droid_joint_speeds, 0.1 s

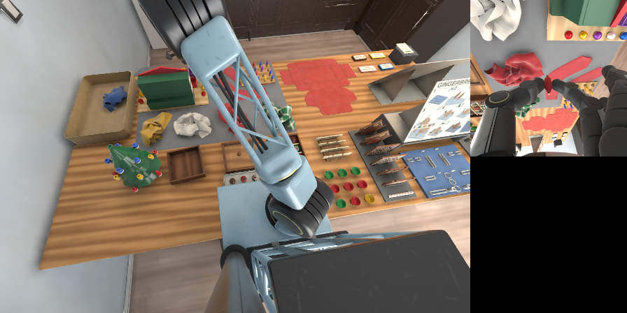R joints -41 43 -25 81 1 57 22, 795 254 1048, 13 -25 -96, 99 0 13, 9, tips 0 -18 175, 30 96 176, 0 14 177, -30 107 171. Torso joints 525. Base. Camera 1 194 1655, 43 -7 -90, -15 -99 0

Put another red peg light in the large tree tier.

[-0.35, 0.10, -0.08, -0.18, 0.14, 0.37, 0.85, 1.00, 0.000, 0.000, 0.000, 0.000, 0.000, 0.000, 0.000, 0.000, 0.000, 0.000, 0.000, 0.000, 0.000, 0.000, 0.000, 0.00]
